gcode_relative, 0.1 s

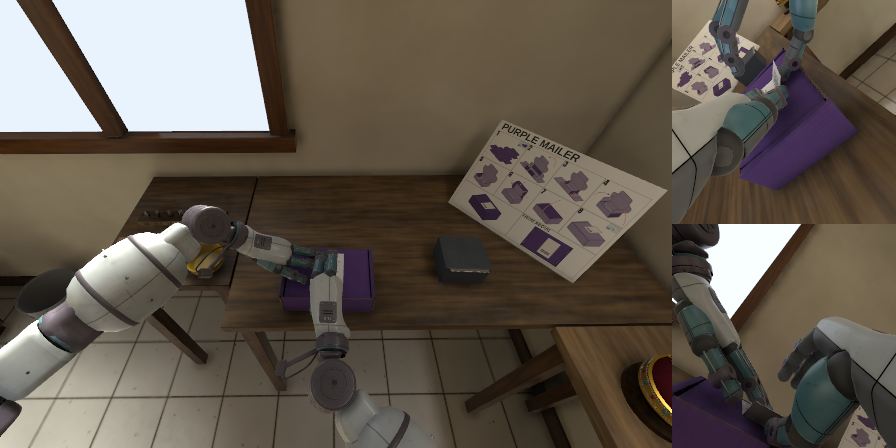R 509 24 120, 85 -3 -53, 53 -1 85, 50, tips 21 20 152, 29 90 154, 6 90 154. L 571 146 43, 21 -9 -97, 2 100 -9, 39, tips 72 -128 92, 36 -181 115, 5 -194 121. Base. Head 0 49. Camera 128 1 729, 66 0 -75, 0 -100 0

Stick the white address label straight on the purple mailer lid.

T1 G91 G1 X0.0 Y0.0 Z0.0 A0.0 B0.0 C0.0 S48.6
T1 M100 (thumb) -0.1 2.1 1.0
T2 G91 G1 X0.0 Y0.0 Z0.0 A0.0 B0.0 C0.0 S23.8
T2 M100 (index) 1.2 1.1 0.2
